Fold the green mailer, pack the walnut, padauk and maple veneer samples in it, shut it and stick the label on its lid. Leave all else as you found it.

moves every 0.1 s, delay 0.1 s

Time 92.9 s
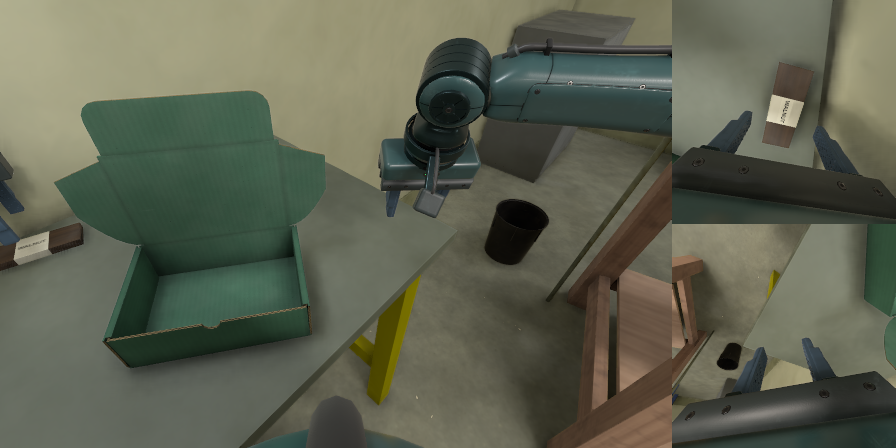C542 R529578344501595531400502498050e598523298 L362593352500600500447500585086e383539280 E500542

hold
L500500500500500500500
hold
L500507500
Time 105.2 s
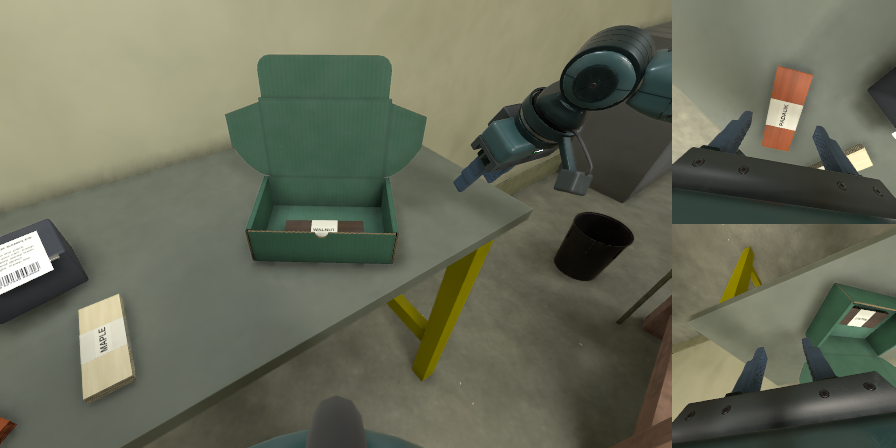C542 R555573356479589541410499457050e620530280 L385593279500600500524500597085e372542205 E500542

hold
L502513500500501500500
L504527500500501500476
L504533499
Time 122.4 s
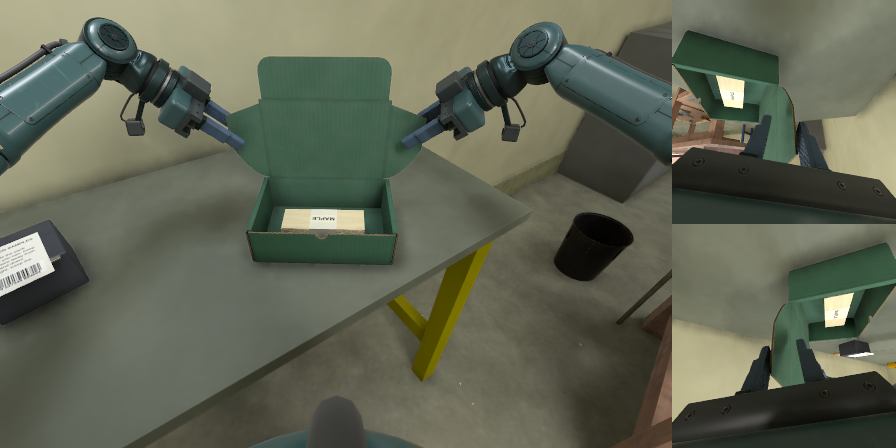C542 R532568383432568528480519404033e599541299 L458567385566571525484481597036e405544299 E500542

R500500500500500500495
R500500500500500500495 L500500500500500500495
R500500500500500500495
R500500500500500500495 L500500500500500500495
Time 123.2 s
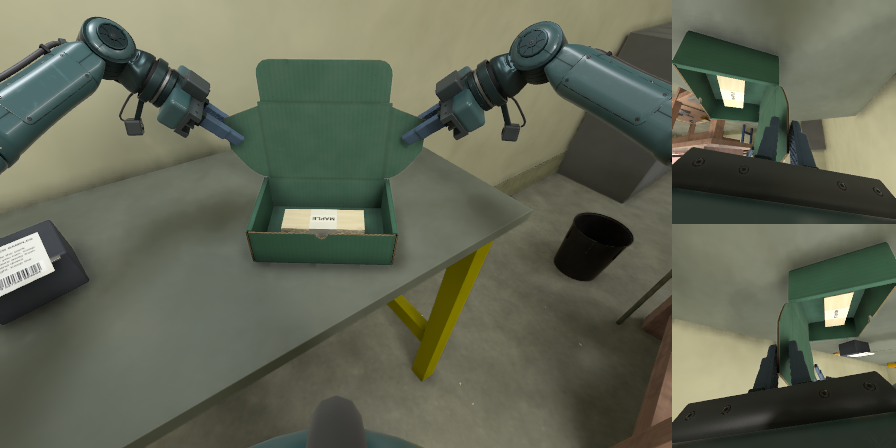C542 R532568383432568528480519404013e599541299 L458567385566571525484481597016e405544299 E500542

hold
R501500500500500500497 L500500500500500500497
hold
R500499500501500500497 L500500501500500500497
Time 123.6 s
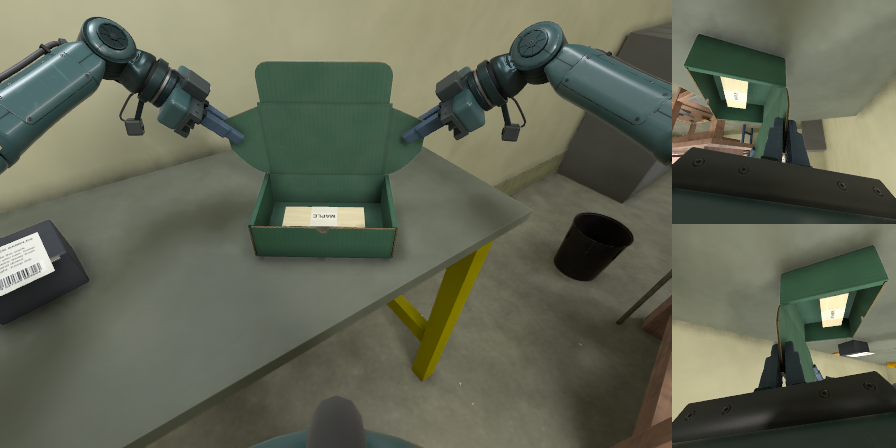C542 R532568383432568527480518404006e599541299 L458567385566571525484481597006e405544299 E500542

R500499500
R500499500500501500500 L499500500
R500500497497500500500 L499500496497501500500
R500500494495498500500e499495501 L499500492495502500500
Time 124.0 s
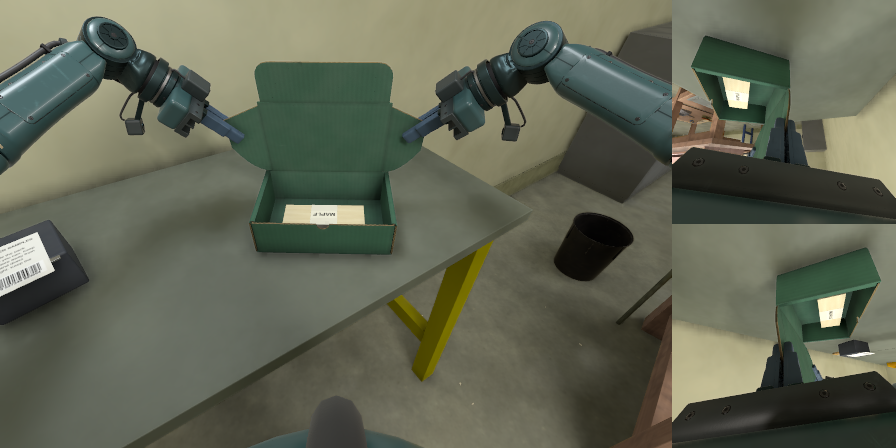C542 R532568382432569526480517403002e599541300 L458567384566571523485483597002e406544300 E500542

R500500492494498500505 L500500491494502501505
R500500491494500500500 L500500490494500500500
R499501491497509501500 L501501490497491499500e481500489
R498502491501519502500 L502502489501481498500
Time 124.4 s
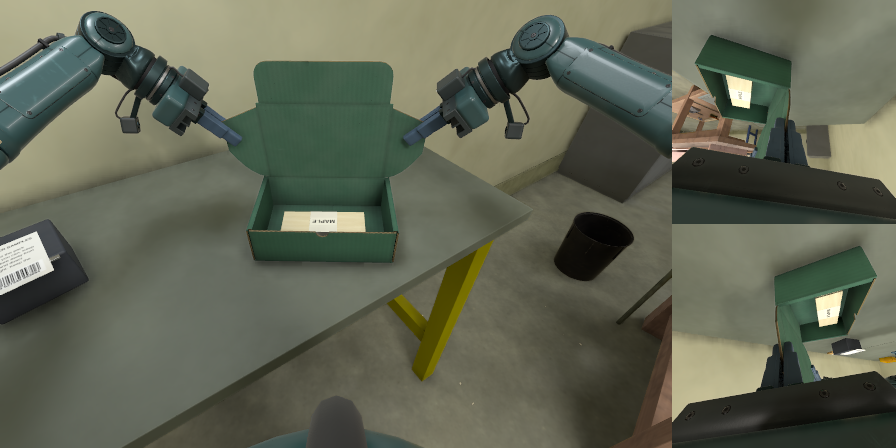C542 R532567379433570523477510403003e600539298 L458567380566573520481490598003e403543298 E500542

R497502489503524502500 L503502487503476498500
R497503489503526503500e524489481 L504503486503474497500
R496503490504527503500 L505503487503473496500
R495504490503527504500 L506504488503474496500
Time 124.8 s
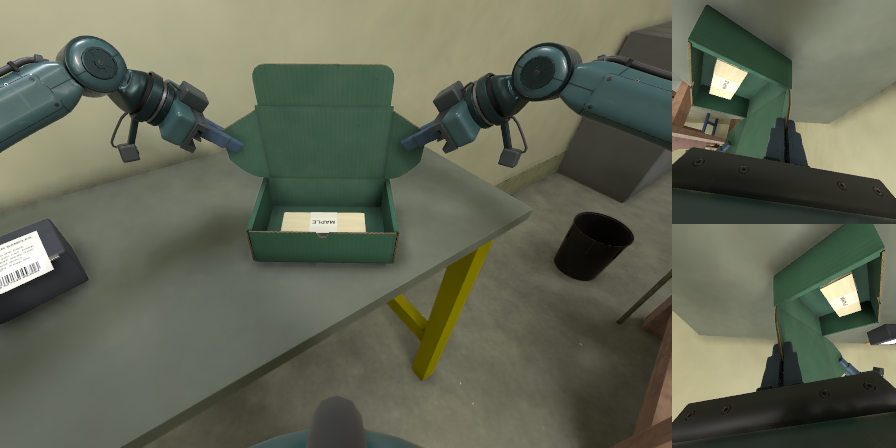C542 R530568375444565551442514420003e611536290 L459568375556567548446486583003e389544286 E500542

R494504490502526504500e503501497 L507504489502474496500e490501489
R493505491502526504500e497517503 L509504489502474495500e497512495
R492506492503529506500e490523509 L511505489503471494500e503520501
R491506493504532507500 L512505490504468493500e511520509
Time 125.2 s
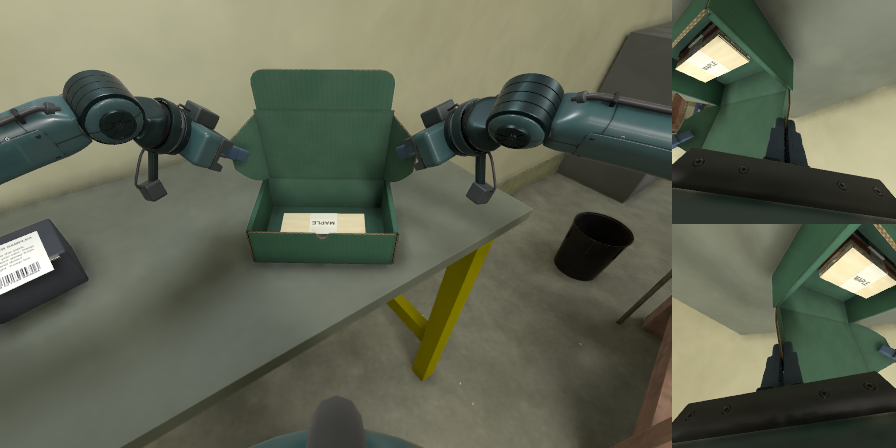C542 R528568371465557574414512451003e611540290 L462569370536560571416488553003e386548283 E500542

R490506495504533508500 L514505492504467492500e521519518
R490505496504533509500 L514504494504468491500
R490505497504533509500 L515503496504468490500
R491505497506529508500 L513504496506472491500
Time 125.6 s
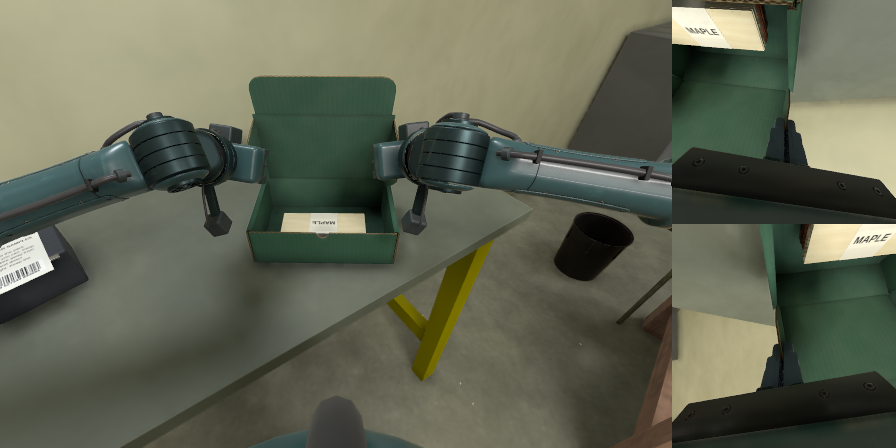C542 R524570368500548588400501499003e597546300 L467570367504552586400498506003e397556292 E500542

R495508495510516505500 L508507494510484494500
R498511492514504501500 L504510491514496498500
R500512490515499499500 L501511490515501500500
R500513490514499498500e502512497 L501512491515503501500e492513488
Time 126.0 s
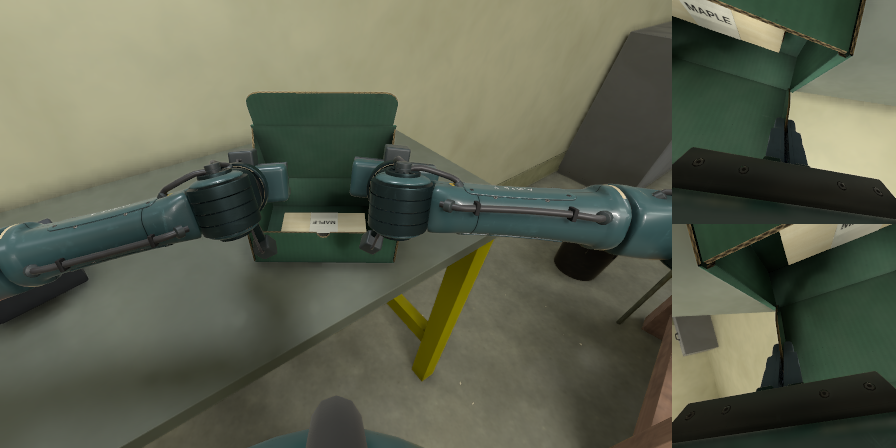C542 R523573365509530595401495511003e592553302 L469574364494534594400504492003e400564292 E500542

R500514491515498497500e501511497 L500513493515503501500e492512488
R500514491515497496500 L500513493516504502500
R501515492515497496500 L500514494515504503500
R501513494513497496500 L500512495513504503500
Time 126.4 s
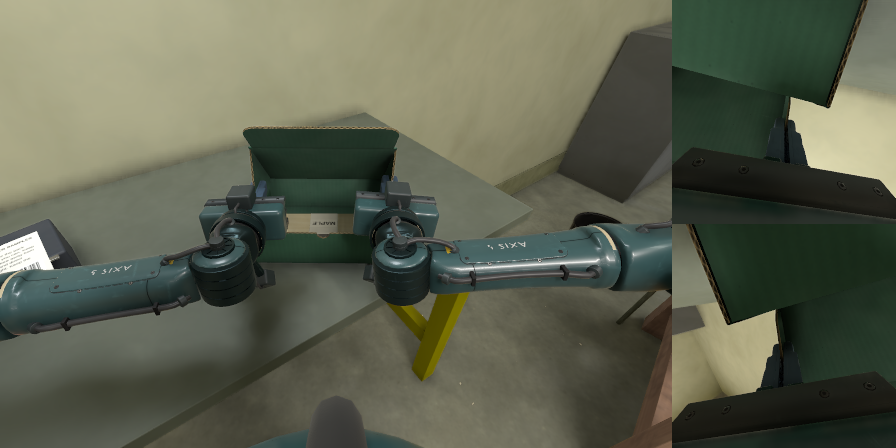C542 R523578361506506600400496506003e594559300 L468579361498510599400503498003e397570286 E500542

R500509497507499497500 L501508497508502502500
L501503499502501501500
hold
L502501500
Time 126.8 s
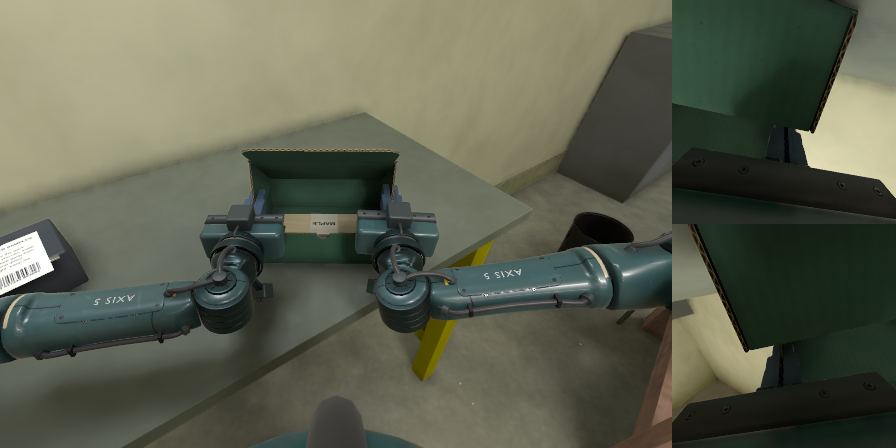C542 R523579360504499600400497504003e594561299 L468581360500503600400501500003e396572284 E500542

R500502500499500499521
R501502500
R502502499498501499500
R502501493495501499500
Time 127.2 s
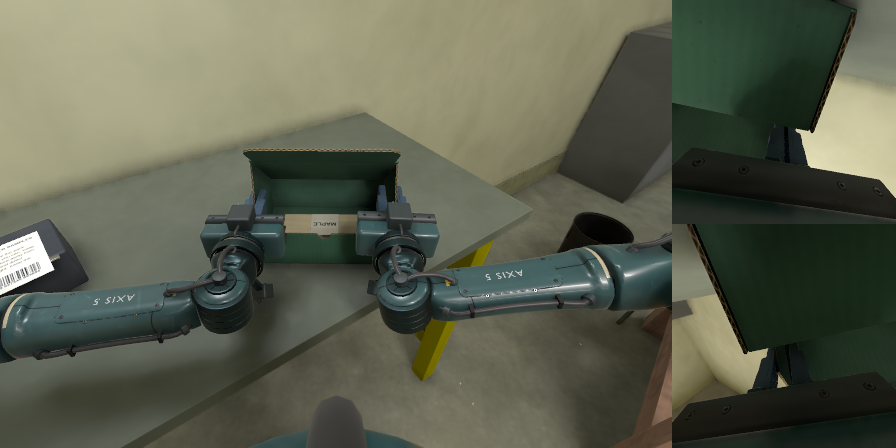C542 R523580360504500600400498504024e594561299 L469581360500503600400501500003e397572284 E500542

R502501485491501499500e506496499
R502501475486500500500e506493499
R505500471483498497500e512490496
R513496477481491488500e527475489
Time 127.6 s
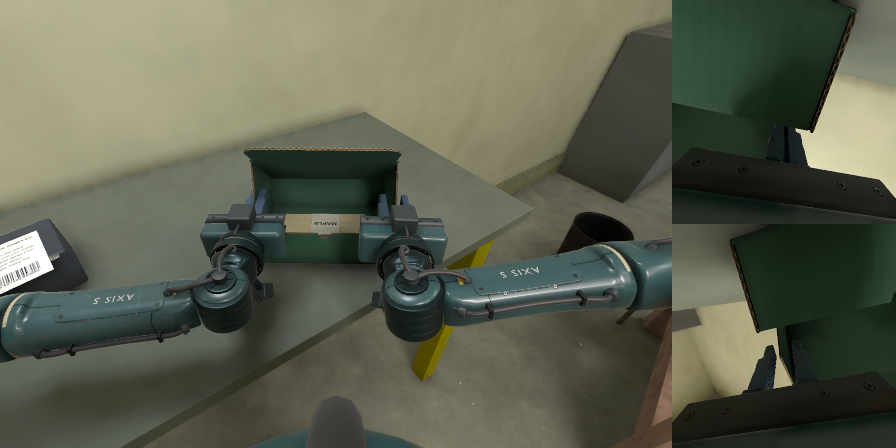C542 R524580350503519598400501503024e597558298 L469581360500503600400501500003e397572284 E500542

R522490486480483478500
R525482494480477472500
R521475499480474469500
R513469502480472468500
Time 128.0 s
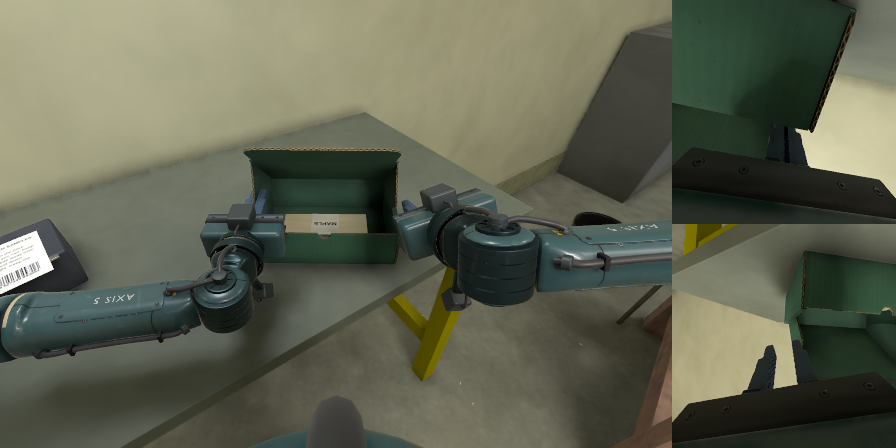C542 R534573347488548587412535468024e614538287 L468581360500503600400501500003e396572284 E500542

R505465503480473469520
R496458503482475471500
R486453504483476473529
R475456507483477473500e458455521
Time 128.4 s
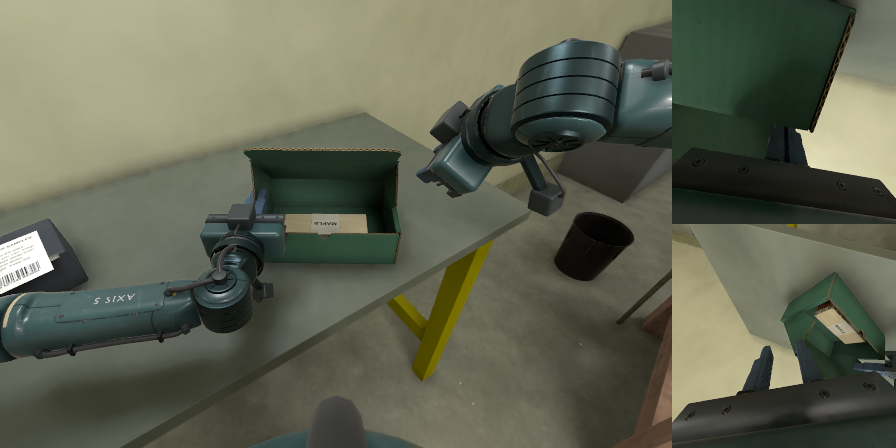C542 R533555349486574565451552430041e611518286 L469581360500503600400501500003e397572285 E500542

R465465510483477474500e442460528
R455480513485479475500e432471530
R450492515488482479500e427483528
R448501515493489488500e434493521
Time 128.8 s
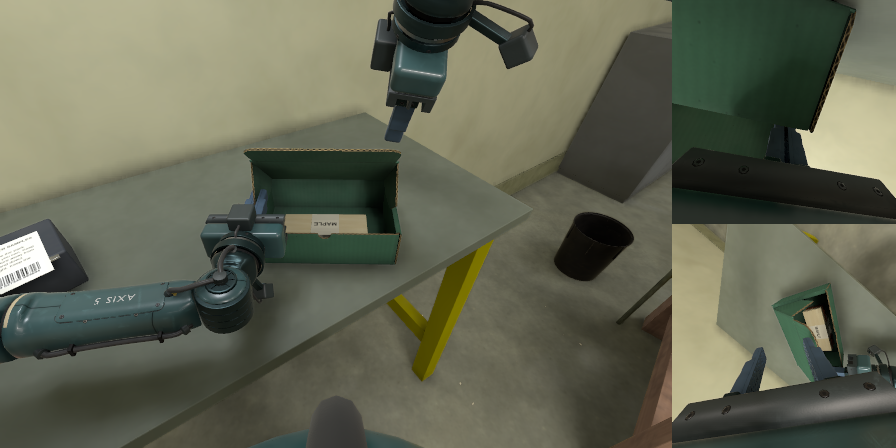C542 R515545353499590544494544410053e584505298 L469581360500503600400501500003e397572284 E500542

R448506512498496496500e444499515
R454511505e456503510
R462516497e470505506
R479522489
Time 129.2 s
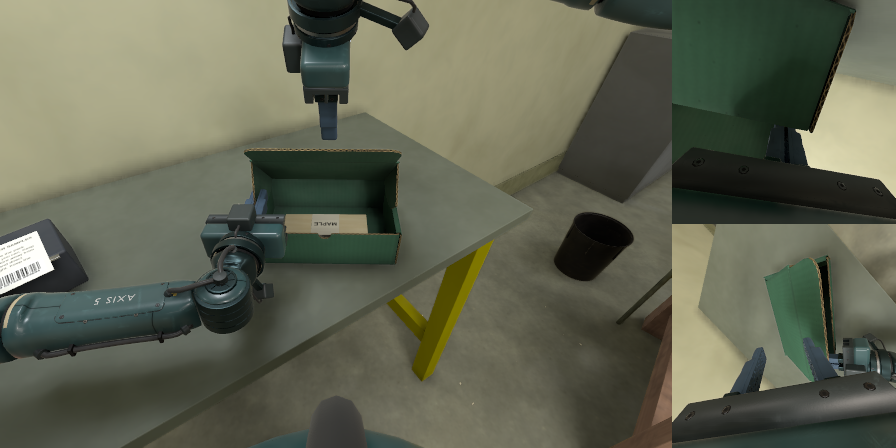C542 R495549355501591542499542409053e564506303 L469581360500503600400501500003e397572284 E500542

R493525486
R500526488
R500527494
R501528500
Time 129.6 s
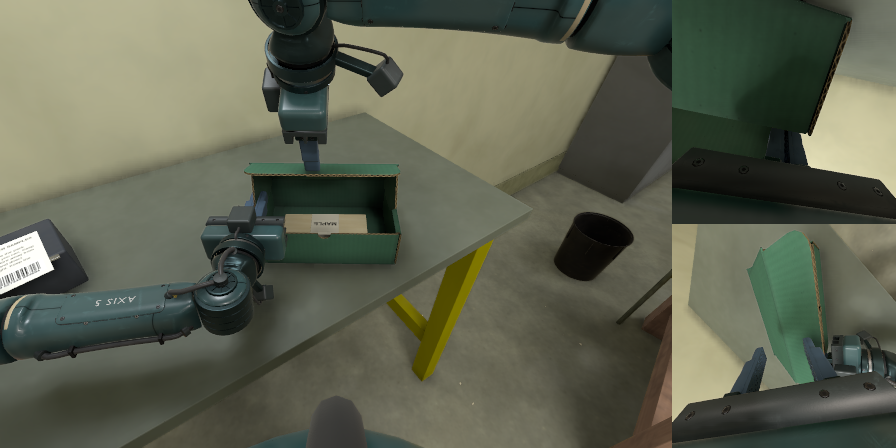C542 R493558350501590543499543410052e565509304 L469582360500503600400501500003e397572284 E500542

R501527505
R501524509
R501521511 L500498500
R501518514500500500500e497508503
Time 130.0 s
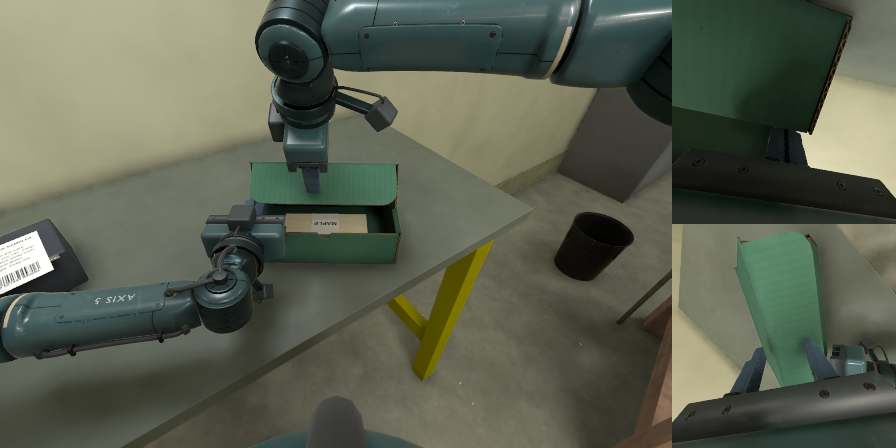C542 R493567352500591542499542409052e564514306 L469582360500504600400501500003e397572284 E500542

R501515513
R501506504
R501497495 L500499500501500500513
R501487490
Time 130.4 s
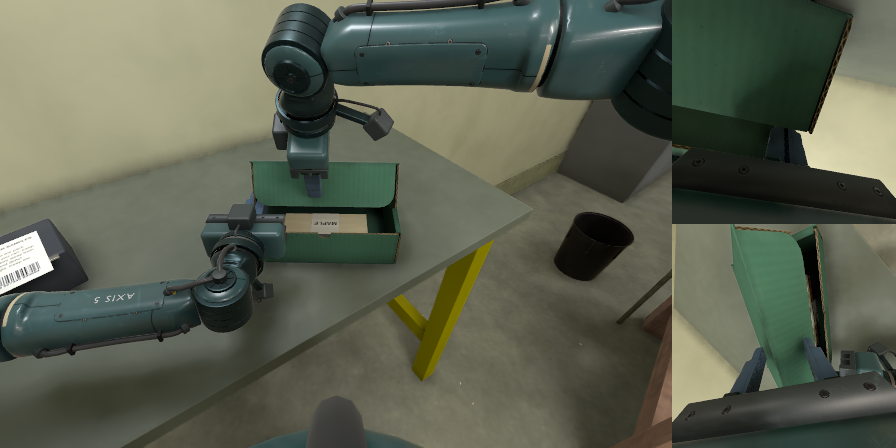C542 R493570354500591542499542409053e564515306 L469581360501504600400501501004e397572284 E500542

R501483489 L499500499
R501486492 L498502500
R501492496 L497502497498500500500
L497501484491500500500
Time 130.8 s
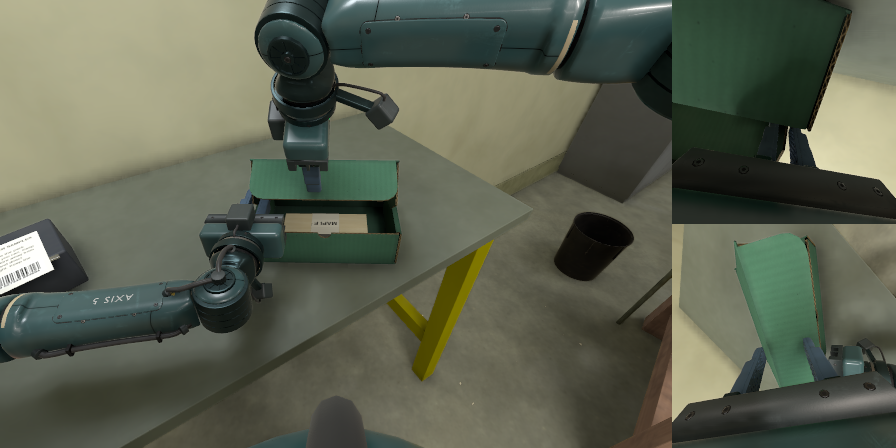C542 R493564350500591542499542409053e565512305 L468581360501504600400501501016e396572284 E500542

R500499500 L497501472484500500500e490489497
L495499470482504502500e484482494
L490498475482510505500
L480495487484520509500
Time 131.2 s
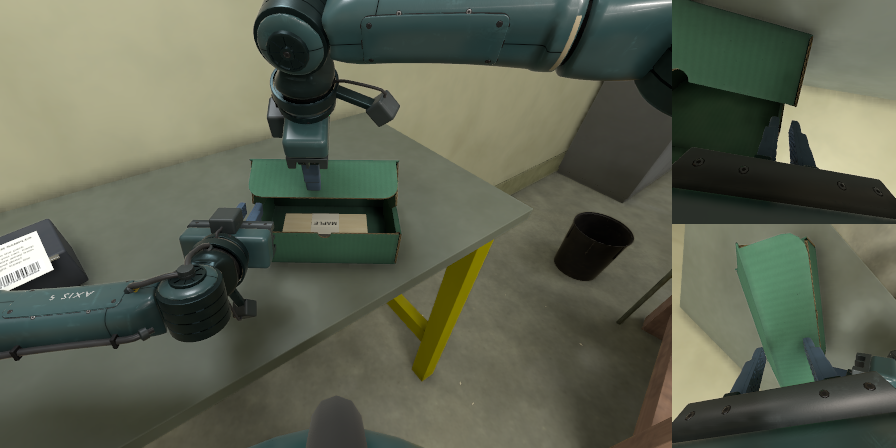C542 R493564350500591542499542409053e565511305 L465581348507528596400499507016e388564280 E500542

L473493498486528512530
L474493505489528510500
L480495508491523508500e480466471
L483498509492520507500e489471483
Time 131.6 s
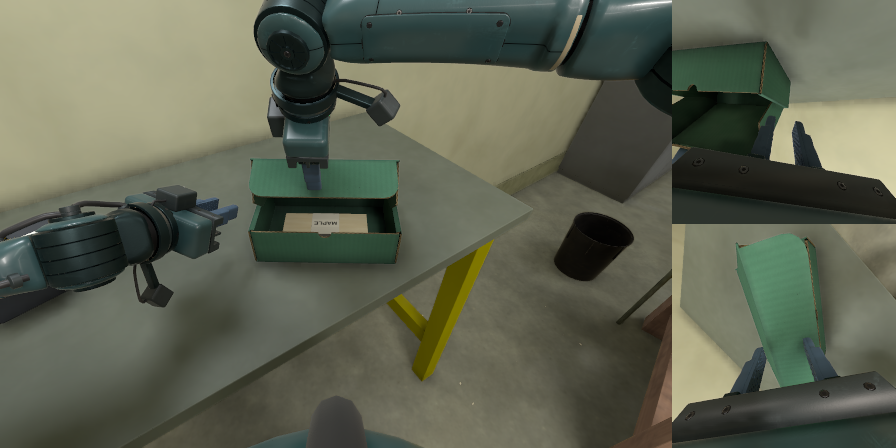C542 R493564350500591542499542409053e565511305 L456579349534547581411488544034e374547264 E500542

L487499510493519507540e495478493
L495501511493520507537
L503503512492521508500
L507504512491522509500
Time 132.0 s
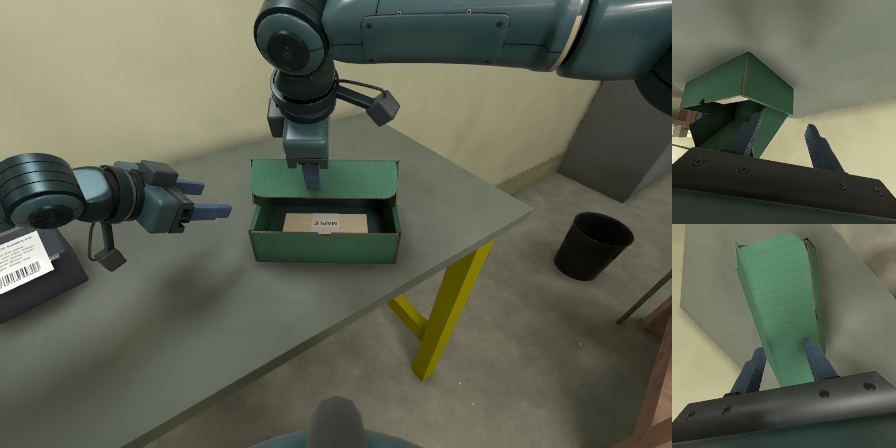C542 R493564350500591542499542409053e565511305 L453578354550559564429485569070e374539265 E500542

L508504513491524510500
L510507515489529511500e523505540
L512508517487535513500
L516511514486536513500
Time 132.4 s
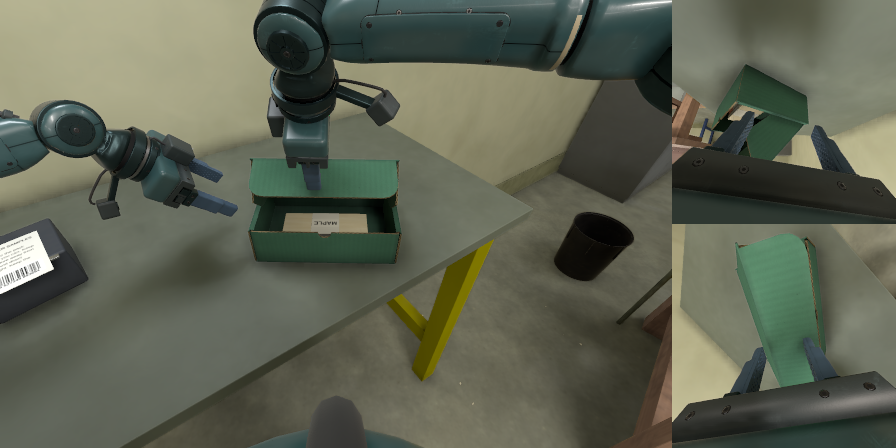C542 R493563350501591542499542409053e565511305 L456581361558576529466490593080e384539281 E500542

L520513511488533512500
L519517506492523508500
L515517502497510504500
L507515500
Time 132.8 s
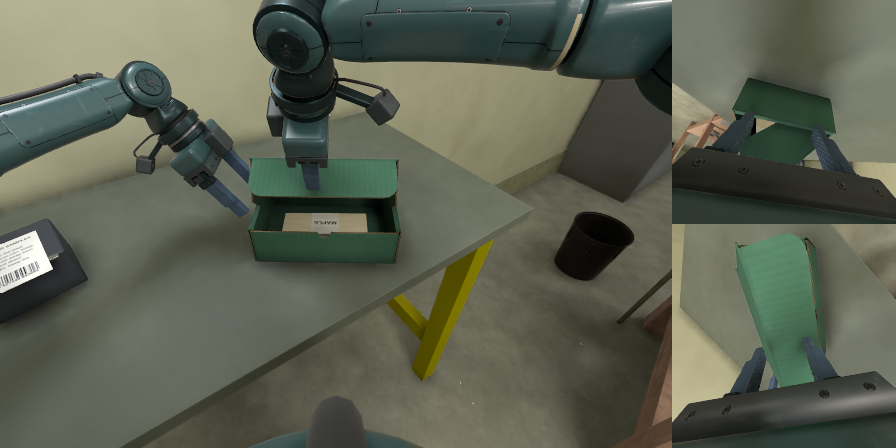C542 R493564350500591542499542409053e565511305 L464587364553585500500500600080e401541297 E500542

L503512500
L500509501500499500500
hold
hold
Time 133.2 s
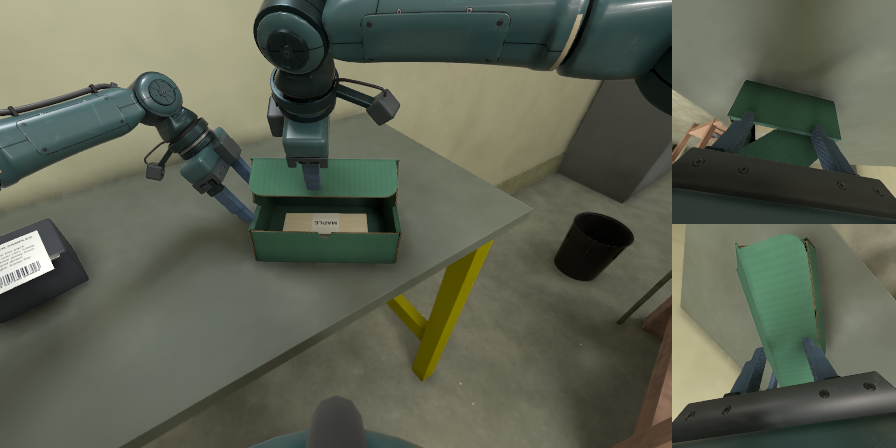C542 R493563350500591542499542409052e565511305 L465589364554584500500500600080e401542297 E500542

hold
R500502502
R502509504500501500500
R503516508
R503519511
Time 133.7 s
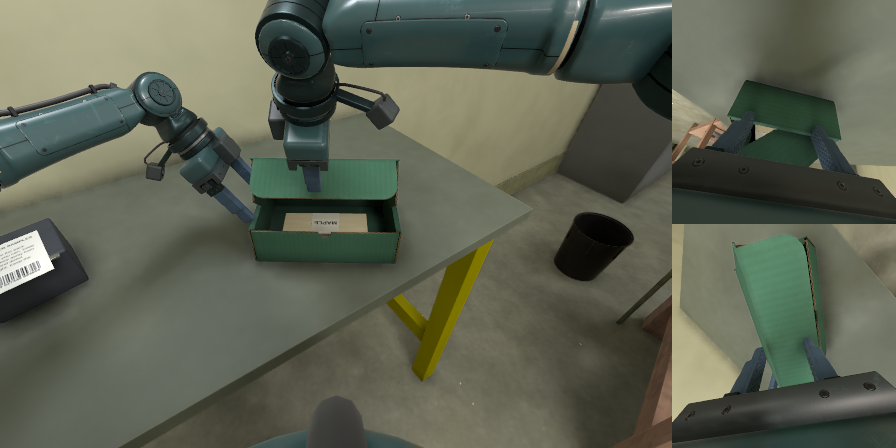C542 R493567352501591542498542409053e565513306 L465589364554584500500500600080e401542297 E500542

R502517513e497506503
R501516513
R501516511
R501518508
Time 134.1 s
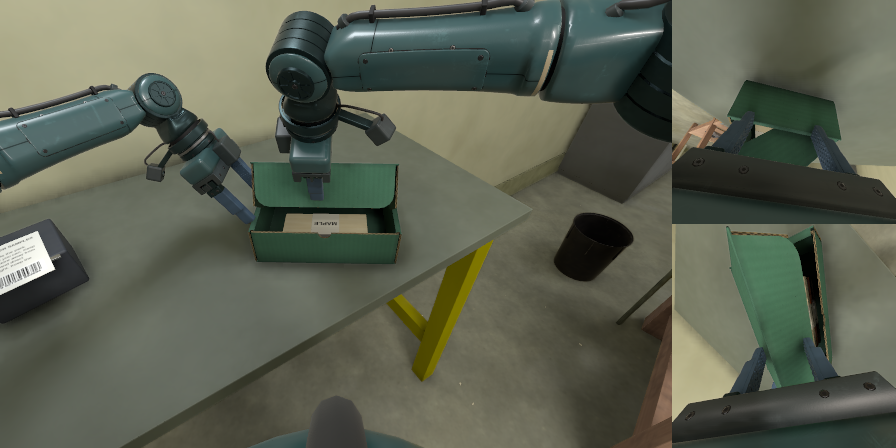C542 R493573356501591542498542409053e564517307 L465589364554584500500500600080e401543297 E500542

R501518507
R501518505
R501518503
R501519501
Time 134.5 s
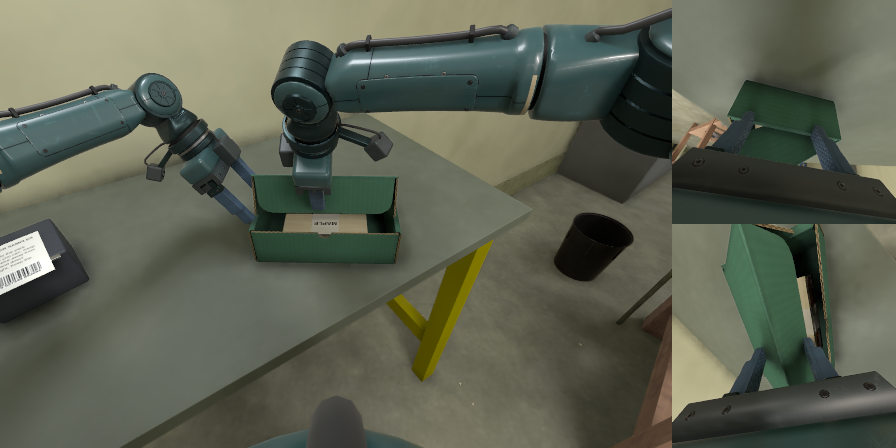C542 R494579357501590543498543410054e564520308 L465589364554584500500500600080e401543298 E500542

R500519501499501500503
R500518500496501500500
R500515498492500500511
R500510497488500501500
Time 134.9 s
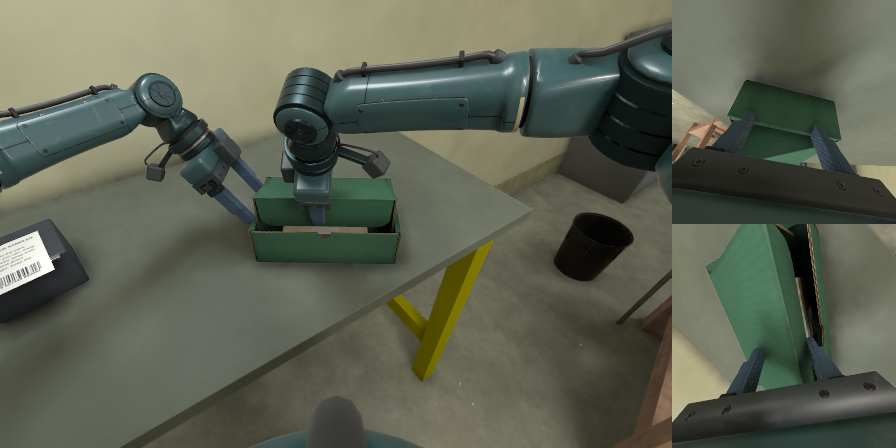C542 R494585356501592538498538408067e563523309 L465589364554584500500500600080e401543297 E500542

R500507497485500501507
R500507497483500501500e491507502
R499507497483500501500
R499507497484500500500
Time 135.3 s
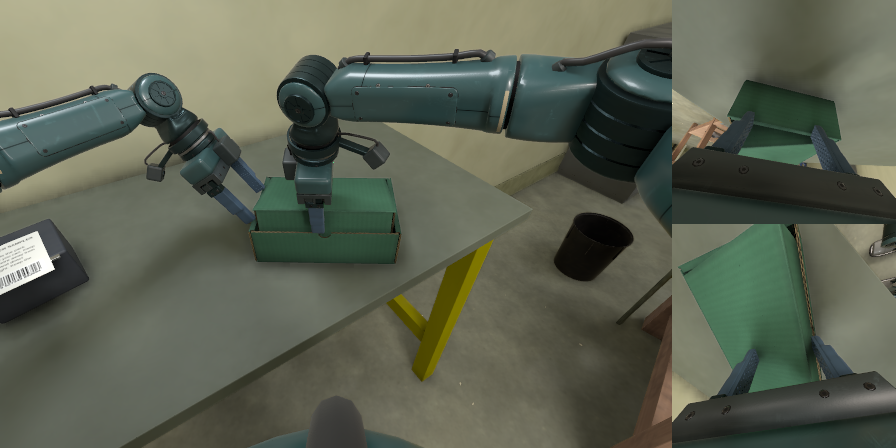C542 R494587354500598520498520402074e561525310 L465589364554584500500500600080e401543297 E500542

R499507498486500501504
R499506499487500501500
R500506499486500501500
R500506499486500500500
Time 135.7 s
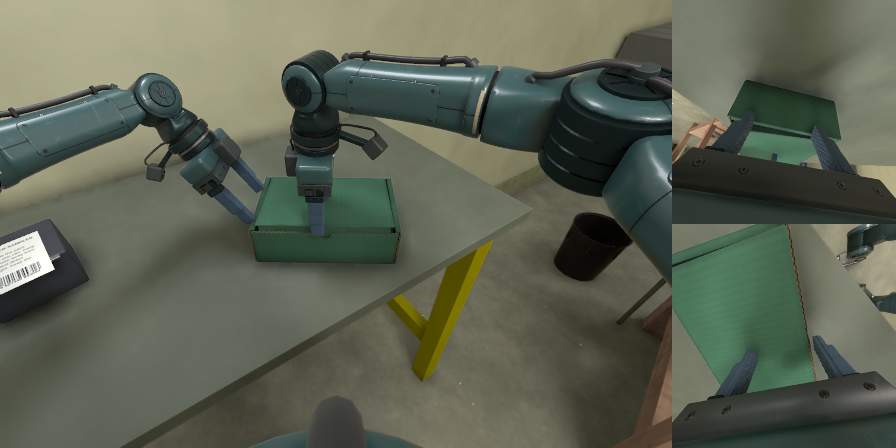C542 R494589353500600498497498400078e555531310 L465589364554584500500500600080e401542297 E500542

R500506500488500500500
R500504500492500500500
R500504500496500500503
hold
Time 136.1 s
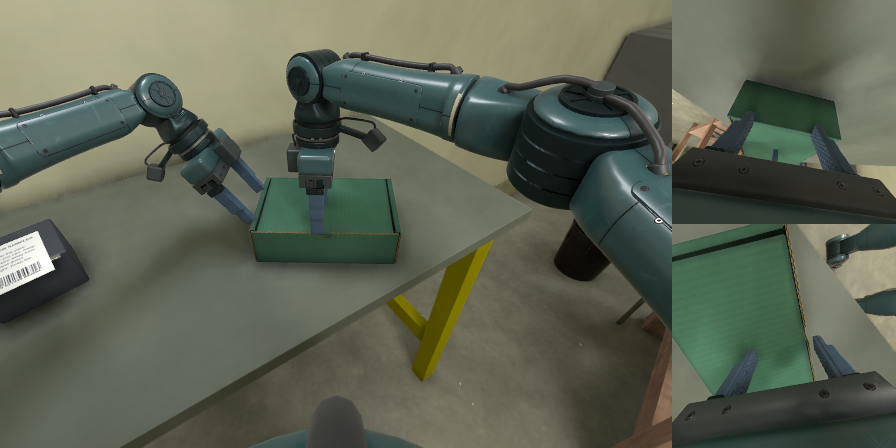C542 R494589353500599487497487401078e551533310 L465589364554584500500500600080e401543297 E500542

hold
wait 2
R500499501 L500501501
R500492500 L499494500
R502483498 L498485499
